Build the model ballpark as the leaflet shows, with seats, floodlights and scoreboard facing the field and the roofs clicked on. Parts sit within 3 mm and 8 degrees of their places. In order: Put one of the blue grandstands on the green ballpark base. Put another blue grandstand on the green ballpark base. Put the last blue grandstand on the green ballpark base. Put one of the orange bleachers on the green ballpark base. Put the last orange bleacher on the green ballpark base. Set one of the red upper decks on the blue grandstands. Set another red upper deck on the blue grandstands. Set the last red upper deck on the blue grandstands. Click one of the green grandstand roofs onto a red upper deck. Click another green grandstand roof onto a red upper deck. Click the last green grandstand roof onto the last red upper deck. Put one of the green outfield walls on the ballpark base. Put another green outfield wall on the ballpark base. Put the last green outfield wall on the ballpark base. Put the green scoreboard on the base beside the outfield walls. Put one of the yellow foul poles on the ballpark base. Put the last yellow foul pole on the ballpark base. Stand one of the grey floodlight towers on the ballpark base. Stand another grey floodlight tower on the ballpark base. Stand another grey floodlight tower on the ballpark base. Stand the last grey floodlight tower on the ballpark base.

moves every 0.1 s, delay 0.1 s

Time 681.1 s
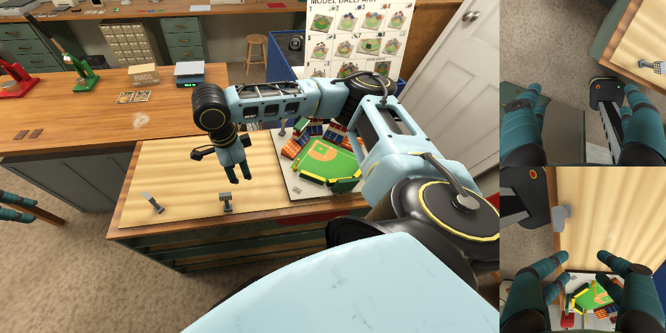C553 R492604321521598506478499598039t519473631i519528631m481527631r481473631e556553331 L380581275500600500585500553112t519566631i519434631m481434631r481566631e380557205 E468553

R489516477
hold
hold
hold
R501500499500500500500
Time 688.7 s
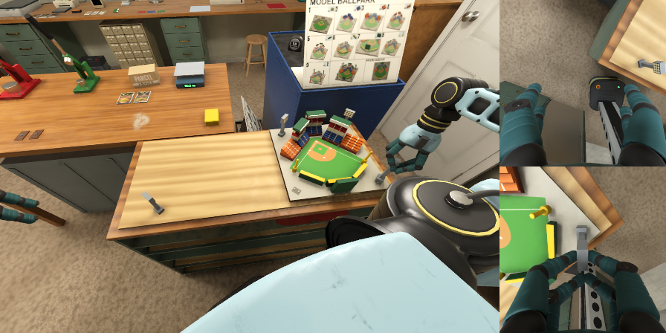C553 R612610333489598482580498439008t519488630i519512631m481509629r481498628e616542267 L380581275500600500585500553112t519566631i519434631m481434631r481566631e379557205 E468553

R500506499
hold
hold
hold
R500499498t500507497i500488495m500491496r500508496
R500498499t500501500i500501500m500500501r500499500
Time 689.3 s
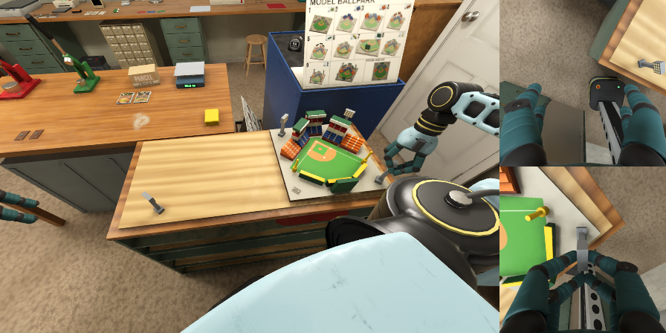C553 R612612333489598482579498439008t519487630i519512631m481509629r481498628e616543268 L380581275500600500585500553112t519566631i519434631m481434631r481566631e379557205 E468553

R500497499t500498500i500502500m500502500r500498500
R499494499t500496500i500504500m500504500r500496500
R498482498500498500500t500489500i500510499m500511500r500485501
R493470498500495500500t500484500i500515499m500515501r500480501
R474466496500486500500t500490501i500511500r500481502
R453470494500477501500m500509501e499498503
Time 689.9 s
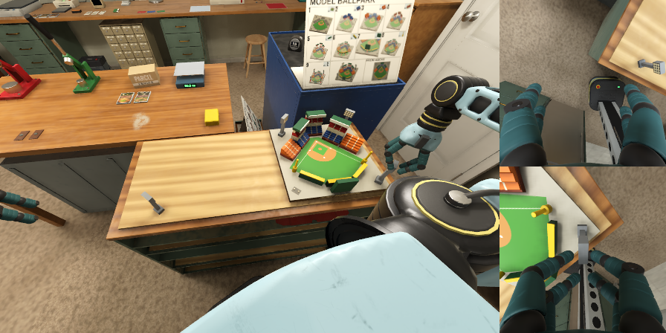C553 R611607333490598482581498441028t519477631i519521631m481518630r481486630e616542267 L380581275500600500585500553112t519566631i519434631m481434631r481566631e379557205 E468553

R435478492500467501500m500505501r500493501e499501508
R426486491499461501500e499504516
R423492491499456500500e498503525
R424495491499453501500m500501500e496504533
R425497491499450501500e494507540
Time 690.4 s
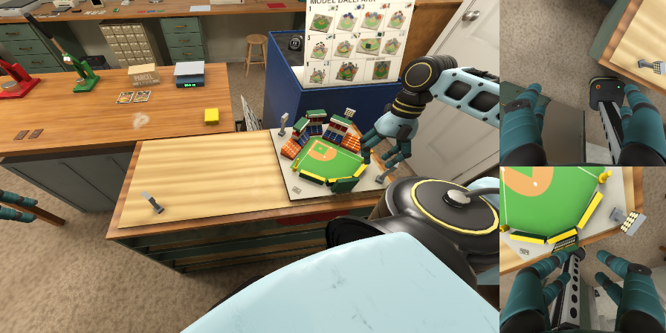C553 R587598330499598479598497482038t519473631i519527631m481527631r481473631e615541270 L380580275500600500585500553112t519566631i519434631m481434631r481566631e379556205 E468553

R426499490499449501500e490510547
R427500490499447501500
R429500490500446501500
R430500490500445502500
R432500490499445502500
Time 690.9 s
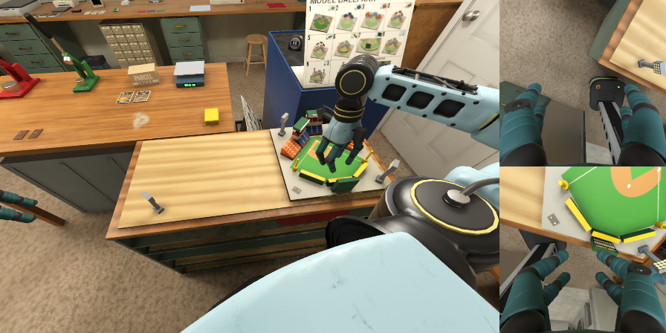C553 R557597327514598483585497552038t519473631i519527631m481527631r481473631e610544290 L380580275500600500585500553112t519566631i519434631m481434631r481566631e379556205 E468553

R432500490499444502500
R433500490499444501500
R434500490500443501500e444512553
R435500491500443501500
R436500491500443501500
